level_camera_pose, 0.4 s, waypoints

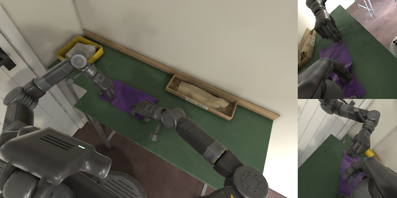R -21 752 367, -27 94 20, -77 -34 54, 30, tips 15 24 124, 24 69 125, 6 68 125, -10 40 66, -22 39 59. L -195 758 486, 0 100 1, -90 -1 43, 38, tips 15 -21 124, 23 -74 125, 6 -73 125, -10 -41 65, -22 -39 59. Base. Camera 775, 3 85 52, 100 -4 0
R495688342473594520423466554030t500500500i500500500m500500500r500500500l500500500 L451689371500600501410499543038t500500500i500500500m500500500r500500500l500500500 B500500500

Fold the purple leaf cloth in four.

R495689342473594520423467554034t500496501 L450689372500600500410500543036t500499500i500502500r500501501l501500501
